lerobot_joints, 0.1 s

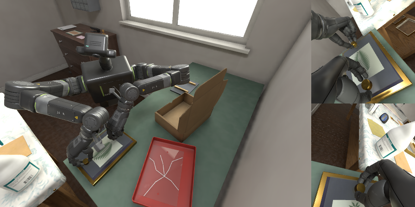R joints 142 22 -118 88 99 -108 138, 568 -200 31, 0 0 -100, 9 -100 0, 16, tips 17 31 124, 23 62 125, 6 62 125, -10 43 56, -22 42 51. L joints 127 26 -90 107 94 -59 26, 484 -46 31, 0 0 -100, -51 86 1, 27, tips 16 -26 124, 24 -68 125, 6 -68 125, -10 -40 66, -21 -39 59. Torso joints 107. Base. Camera 934 -32 605, -67 28 -68, 40 92 -1
{"right_j1.pos": 141.8, "right_j2.pos": 22.3, "right_j3.pos": -118.5, "right_j4.pos": 88.1, "right_j5.pos": 98.6, "right_j6.pos": -107.5, "right_j7.pos": 138.0, "right_grip.pos": 17, "right_thumb_x.pos": 17.0, "right_thumb_y.pos": 31.4, "right_thumb_z.pos": 124.2, "right_index_x.pos": 23.4, "right_index_y.pos": 62.3, "right_index_z.pos": 125.2, "right_middle_x.pos": 6.1, "right_middle_y.pos": 62.4, "right_middle_z.pos": 124.9, "right_ring_x.pos": -10.2, "right_ring_y.pos": 42.8, "right_ring_z.pos": 56.0, "right_little_x.pos": -21.9, "right_little_y.pos": 41.8, "right_little_z.pos": 51.2, "left_j1.pos": 126.5, "left_j2.pos": 25.6, "left_j3.pos": -90.0, "left_j4.pos": 106.9, "left_j5.pos": 94.0, "left_j6.pos": -59.3, "left_j7.pos": 26.1, "left_grip.pos": 29, "left_thumb_x.pos": 15.5, "left_thumb_y.pos": -25.5, "left_thumb_z.pos": 124.3, "left_index_x.pos": 24.0, "left_index_y.pos": -67.8, "left_index_z.pos": 125.5, "left_middle_x.pos": 6.4, "left_middle_y.pos": -68.1, "left_middle_z.pos": 125.2, "left_ring_x.pos": -9.7, "left_ring_y.pos": -40.0, "left_ring_z.pos": 65.7, "left_little_x.pos": -21.3, "left_little_y.pos": -38.6, "left_little_z.pos": 59.1, "t1.pos": 106.9, "forward.pos": 0.0, "left.pos": 0.0, "turn_left.pos": 0.0}

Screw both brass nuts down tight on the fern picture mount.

{"right_j1.pos": 141.8, "right_j2.pos": 22.3, "right_j3.pos": -118.5, "right_j4.pos": 88.0, "right_j5.pos": 98.6, "right_j6.pos": -107.6, "right_j7.pos": 138.1, "right_grip.pos": 1, "right_thumb_x.pos": 22.8, "right_thumb_y.pos": 59.2, "right_thumb_z.pos": 112.3, "right_index_x.pos": 21.0, "right_index_y.pos": 48.1, "right_index_z.pos": 120.1, "right_middle_x.pos": 5.6, "right_middle_y.pos": 49.3, "right_middle_z.pos": 119.1, "right_ring_x.pos": -10.6, "right_ring_y.pos": 42.3, "right_ring_z.pos": 56.5, "right_little_x.pos": -21.3, "right_little_y.pos": 40.9, "right_little_z.pos": 51.9, "left_j1.pos": 126.4, "left_j2.pos": 25.6, "left_j3.pos": -89.8, "left_j4.pos": 106.8, "left_j5.pos": 94.3, "left_j6.pos": -59.3, "left_j7.pos": 25.4, "left_grip.pos": 26, "left_thumb_x.pos": 14.9, "left_thumb_y.pos": -28.1, "left_thumb_z.pos": 124.3, "left_index_x.pos": 24.0, "left_index_y.pos": -65.4, "left_index_z.pos": 125.5, "left_middle_x.pos": 6.4, "left_middle_y.pos": -65.6, "left_middle_z.pos": 125.2, "left_ring_x.pos": -9.8, "left_ring_y.pos": -40.3, "left_ring_z.pos": 66.3, "left_little_x.pos": -21.0, "left_little_y.pos": -38.4, "left_little_z.pos": 58.9, "t1.pos": 106.9, "forward.pos": 0.0, "left.pos": 0.0, "turn_left.pos": 0.0}
